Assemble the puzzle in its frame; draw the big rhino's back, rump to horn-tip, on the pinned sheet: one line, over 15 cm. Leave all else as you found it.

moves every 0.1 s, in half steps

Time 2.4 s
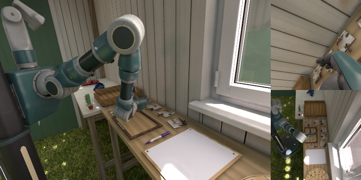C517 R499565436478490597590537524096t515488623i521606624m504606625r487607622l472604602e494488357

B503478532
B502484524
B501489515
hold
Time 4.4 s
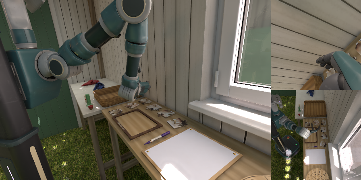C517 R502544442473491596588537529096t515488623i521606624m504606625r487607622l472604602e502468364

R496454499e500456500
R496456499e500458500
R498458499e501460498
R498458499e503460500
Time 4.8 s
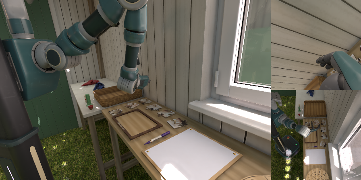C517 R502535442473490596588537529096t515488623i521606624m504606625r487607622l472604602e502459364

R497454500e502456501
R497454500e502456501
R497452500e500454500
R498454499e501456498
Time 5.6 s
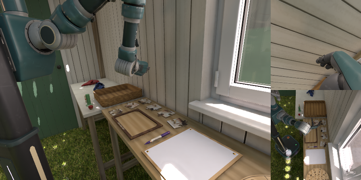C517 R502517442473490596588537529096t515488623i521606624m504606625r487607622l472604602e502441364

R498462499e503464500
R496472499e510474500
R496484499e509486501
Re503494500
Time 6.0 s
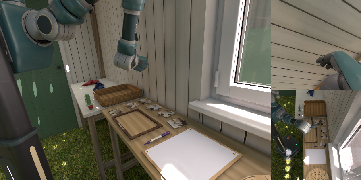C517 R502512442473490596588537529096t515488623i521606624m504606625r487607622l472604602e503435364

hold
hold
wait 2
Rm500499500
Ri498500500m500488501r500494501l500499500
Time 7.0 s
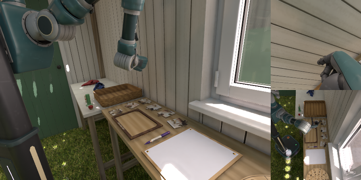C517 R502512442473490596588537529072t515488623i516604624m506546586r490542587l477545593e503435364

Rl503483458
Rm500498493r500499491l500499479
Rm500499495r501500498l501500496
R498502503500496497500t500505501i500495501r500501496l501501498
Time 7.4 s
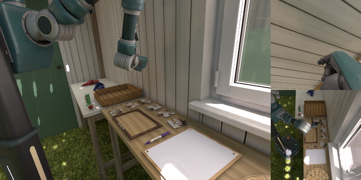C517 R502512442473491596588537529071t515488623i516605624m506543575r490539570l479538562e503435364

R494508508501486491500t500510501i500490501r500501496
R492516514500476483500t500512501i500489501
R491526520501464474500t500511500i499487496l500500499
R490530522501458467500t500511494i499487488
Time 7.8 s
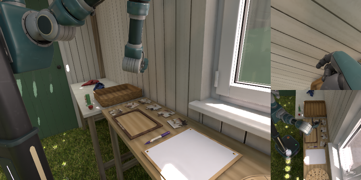C517 R500516445453495588585525546049t515502624i515589623m506543574r490540566l479539560e505439364

R490534522504456463500t500512487i501486483
R491534520504456459500t500512484i501490487
R492534519506458456500t501509487i502490493
R493532517508460454500t501511493i501490498
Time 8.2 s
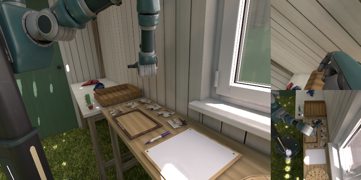C517 R498524449430510570571500571027t516516608i517574608m506543574r490540566l479539560e509447365

R495534514510464454500i501495500
R499534512510466451500i500495500
R500534510511470449500t500501500i500497500
R505532511512472448500
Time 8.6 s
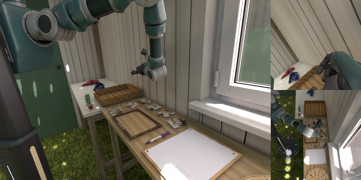C517 R497532451422532554548473584017t517523606i517567608m506543574r490540566l479539560e511456365

R508534510515474447500t500501500
R512534511516476445500t501504500
R515534510515480444500t500501500i500499500
R520534509513484443500t501503499i501496499m500500499r500500499l500500499
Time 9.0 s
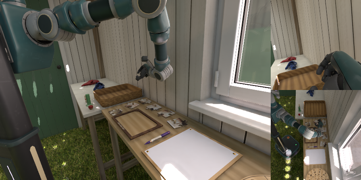C517 R501541453431556546519452586015t517525606i517567608m506543574r490540566l479539560e513463365

R523536509513486443500t500501500i500499500m500501500r500501500l500499500
R526538508514488441500t500503499i500498499r500500499l500500499
R531540507514490441500t500501501i499502501m500500501r500500501l500500501
R534540507511492442500
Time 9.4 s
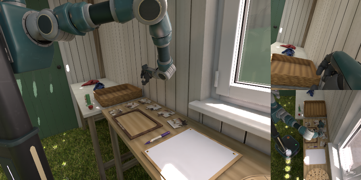C517 R508550455454575547490443581012t517528606i517566608m506543574r490540566l478539559e513467365

R537544506508496442500
R541546504508498442500
R545550502507498441500
R546554500506500443500
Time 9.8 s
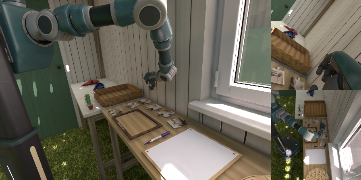C517 R519560456486585550465448578012t517527607i517567608m506543574r490540567l478539560e513471365

R548556497503502443500
R551558494500504444500
R552562492497506444500
R551566489496506446500
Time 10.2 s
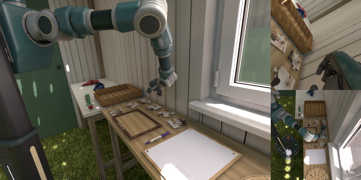C517 R531573455520584550451465580012t517527607i517567608m506543574r490540567l478539560e513477365

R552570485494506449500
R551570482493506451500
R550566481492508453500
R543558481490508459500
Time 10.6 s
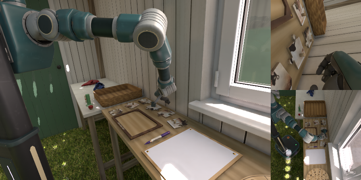C517 R543587451549575543447487583012t517527607i517567608m506543574r490540567l478539560e512487365

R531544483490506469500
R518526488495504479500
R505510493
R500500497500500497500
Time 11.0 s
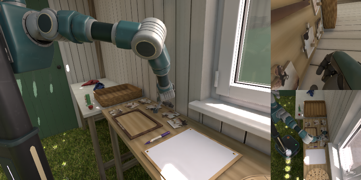C517 R547592449559570540447496585012t517527607i517567608m506543574r490540567l478539560e511493364

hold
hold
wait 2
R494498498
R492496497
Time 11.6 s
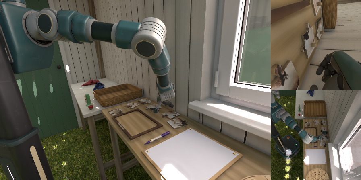C517 R547592449559571540447496585012t517527607i517567608m506543574r490540567l478539560e511493364

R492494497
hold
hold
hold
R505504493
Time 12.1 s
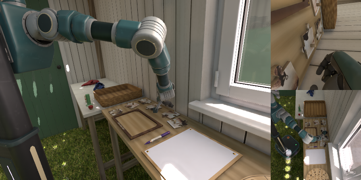C517 R547591449559571540447496585012t517527607i517567608m506543574r490540567l478539560e511492364

R515510486501500498500
R522516479
R526518477
R524514480
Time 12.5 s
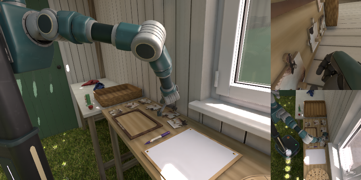C517 R552595445559570540447496585012t517527607i517567608m506543574r490540567l478539560e511495364

R516510484
R507504490
hold
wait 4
R498498499
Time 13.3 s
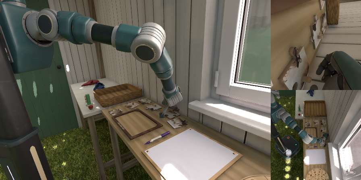C517 R554596444559570540447496585012t517527607i517567608m506543574r490540567l478539560e510496365

hold
R498498499
hold
R497498498
R497500498
R497510498
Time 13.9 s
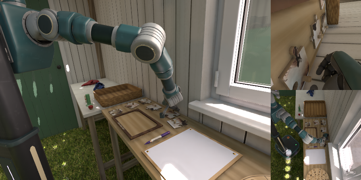C517 R555596444559570540447496585012t517527607i517567608m506543574r490540567l478539560e510496365

R497520498498502499500t500503500i500497500
R494524498t500505500i501495500
R496520499i501494500
R496512499i501494499
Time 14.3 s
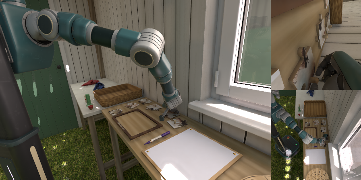C517 R554601444560570539448497585006t517531607i518563608m506543574r490540567l478539560e509501366

Ri500494499
Rt500501500i500495500
Rt500502499i500495500
Rt500503499i500497500
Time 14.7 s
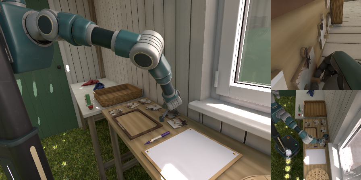C517 R554601444560570539448497585001t517533607i518557609m506543574r490540567l478539560e509501366

Rt500501499i500498499r500500499l501500499
Rt501504498i501496497m500500498r500500497l501500498
Rt501506496i501493495m500500497l501500497
R497494498t501507496m500500497r500500497
R497478498t501508497i502492497m500500497r500500497l501500497
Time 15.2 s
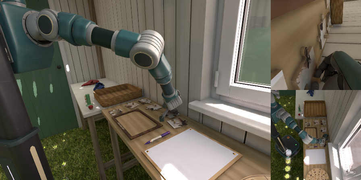C517 R554601443560570539448497585000t518534606i519556607m506543571r490540563l479539557e509501366

R494456498t501507497m500500497r500500497
R484432499m500500497r500500497l500500498
R464422502499500502500m500500497r500500497l500500498
R431442508
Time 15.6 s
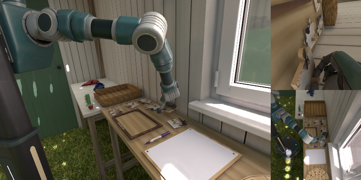C517 R550588444559571539448497585000t518534606i520556608m506543567r490540560l479539554e512489363

R403470513499500502500i500493495m500500497r500501497l500501498
R386492513499500504500
R388494514
R385498515499502502500m500501498r500501499l500501498
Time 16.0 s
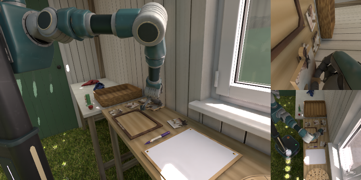C517 R529586447558572538448497585000t518534606i519556608m506543565r490541558l479540553e512483363

R386498516499502502500
R386498516498500503500
R389500515m500501499r499501499l500501499
R400512513499500502500
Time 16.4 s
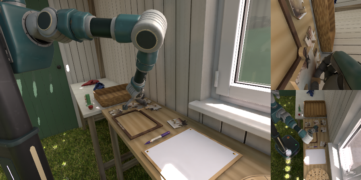C517 R506587451557573537449497586001t518534606i519556608m506545563r490542556l478542551e512488362

R416528512
R450536509
R478538504
R496528499
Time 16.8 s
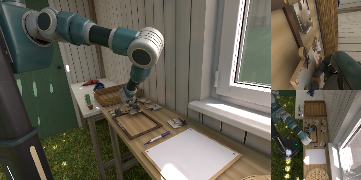C517 R498594452557573536449497586001t518534606i519556608m506545563r490542556l478542550e508500361

R497518498
R498506499
hold
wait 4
R499500502
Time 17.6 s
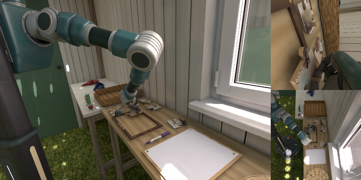C517 R498596452557573536449497586001t518534606i519556608m506545563r490542556l478542550e507502361

hold
hold
hold
R500500500503500500500
R502504501507502500500
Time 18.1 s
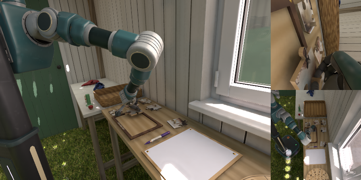C517 R498596452557573537449497586001t518534606i519556608m506545563r490542556l478542550e507502361

R500506500507502500500
R499506502
R497504500
R497504500
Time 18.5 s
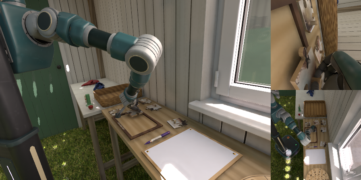C517 R498598453557572539450494586001t518534606i519556608m506545563r490542556l478542550e506505360

R498504499
R497506500
R497508500
R497508500
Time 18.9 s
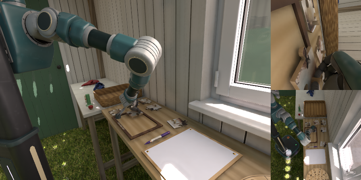C517 R498599453558572539450494586001t518534606i519556608m506545563r490542556l478542550e506506360

R498508499
R497508500
hold
R497500500
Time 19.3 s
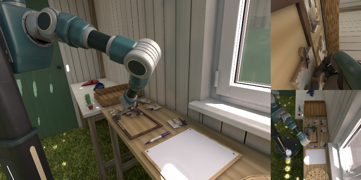C517 R498601453557572539450494586001t518534606i519556608m506545563r490542556l478542550e505507360

R498500499
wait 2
Rt501503499i501496498
Rt500499500i500499500
R496500499i500501500
R497496500t500498500i500502500
R497480500t500497500i500502499
R500460500500500503500t500497500i500503500
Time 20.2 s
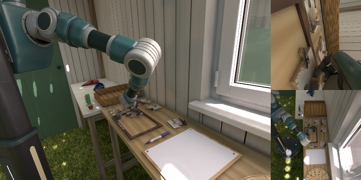C517 R498599452558572538450494586005t518532606i519558608m506545563r490542556l478542550e505506360

R503444502502500514500t500493501i499508500m500499504r500500503l500499503
R506440509503498527500i498508500m500499506r500499504
R511448527505498535500t500498500m500500506r501497505l501498506
R516460543504498537500i499502500m500500506r500499506l501499503
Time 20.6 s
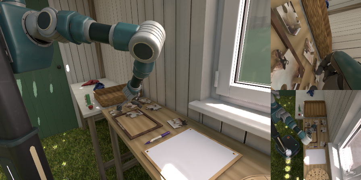C517 R499589455545579541451484586014t518526607i517566608m506544568r490541560l478540554e510495361

R520476545502500528500m500500505l501498503
R515490542503500519500m500499504r500501503l501499503
R509496540504498515500m500500502r500500502
R505496542504498515500m500500502l500500502e457588470
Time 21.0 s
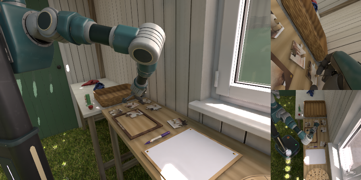C517 R503586464531585543454474585013t518527606i517567608m506543573r490540565l479539558e509498361

R517496549501500513500m500500501r500500501e435622467
R532498566499502512500l500500501
R537496590501500506500
R533496603501498491500
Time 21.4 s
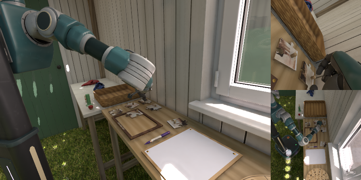C517 R508586477524587543456470585013t518527606i517567608m506543574r490540566l479539559e499520362

R526500596498498479500
R523496586497500469500
R519498574498500464500
R516502565497500462500
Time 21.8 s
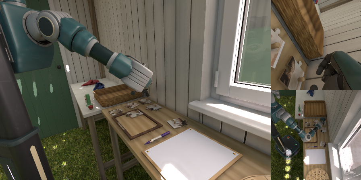C517 R515586495539582542451480585013t518527606i517567608m506543574r490540566l479539559e498526378

R512512552497500462500
R509526540497500462500
R503538524497500469500
R500540510498500482500
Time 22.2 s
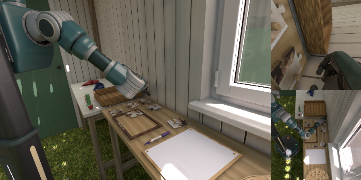C517 R518591504558571540447495585013t518527606i517567608m506543574r490540566l479539559e490535387

R499532502
R497516498501500496500
hold
hold
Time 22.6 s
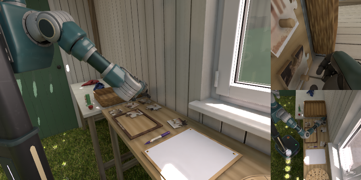C517 R518596505560569540447497585013t518527606i517567608m506543574r490540566l479539559e487537389

R498498499
R498508499
R497522498500500503500
R495532497t500505500i501495500
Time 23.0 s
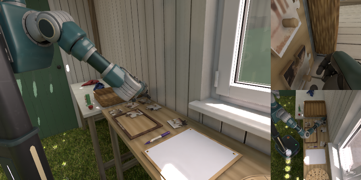C517 R518598504560570540447497585013t518527606i517567608m506543574r490540566l479539559e487537389

R497528498
R496518499i501495500
Ri500495500
Rt500501500i500495500
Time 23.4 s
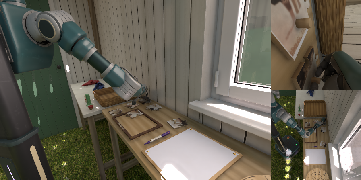C517 R518602504559570540447496585005t518532606i518561608m506543574r490540566l479539559e487537391

R497498498t500502500i500495500
Rt500503500i501495500
Rt500504500i500499500
Rt500501498i500498498
Rt501504497i501495496m500500497r500500497l500501498
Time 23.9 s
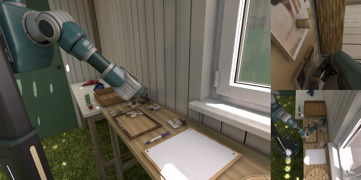C517 R518602504559570540447496585001t518534606i518558608m506543574r490540566l479539559e487537391

Rt501506496i502492495l501500497
R497488498m500500497r500500497l501501497
R497468498t500507497i501493497m500500497r500500497l501501497e503498492
R496444492500498500500m500500497r500500497e508494479
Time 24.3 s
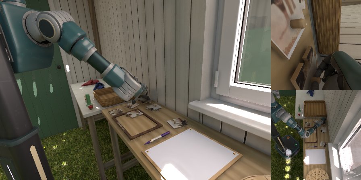C517 R518599504559570540447496585000t518534606i519556607m506543570r490540562l479540556e487537390

R495424479i501493497m500500497r500500497l500500498e516488463
R492426453499500502500m500500497r500500497l500500498
R487452420
R484482396m500500497r500501497l500501498
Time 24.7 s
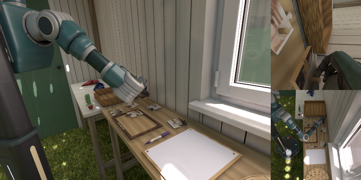C517 R516587493559571540447496585000t518534606i519556608m506544566r490540559l479540553e490535378

R483496388
R483500388499500502500
R483502388m500501498r499501499l500501499
R483500388
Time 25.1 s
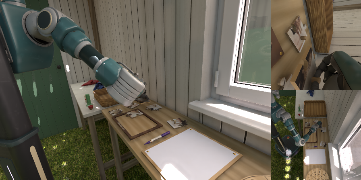C517 R513587470558571540447496585001t518535606i519556608m506544564r490542557l478541552e490529356

R484500386497500500500
R484500386t501507497m500501499r500501499
R485500389
R484508394
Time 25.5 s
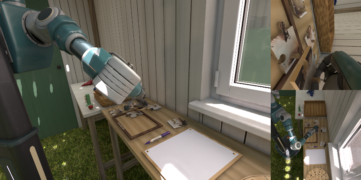C517 R509587447557572539447497584001t518535606i519556608m506545563r490543556l478542551e486518338

R486522405499500502500
R490536427
R496542463
R498538489
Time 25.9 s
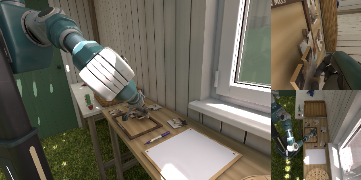C517 R508594435557572539446496584001t518535606i519556608m506545562r490543556l478542551e483512329

R499526502
R497514500
hold
hold
hold
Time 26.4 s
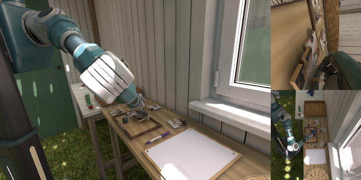C517 R508596435557573539446497584001t518534606i519556608m506545562r490543556l478542551e482514330

R497500500500502500500
R497504500503506502500
R496506502505508503500
R497506500505506503500
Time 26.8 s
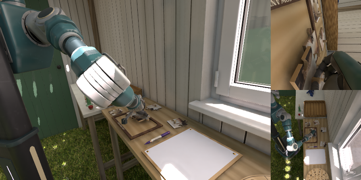C517 R508597435557573538450494586001t518534606i519556608m506545562r490543556l478542551e480516330

R497504500
R498504499
R499506502
R499508502
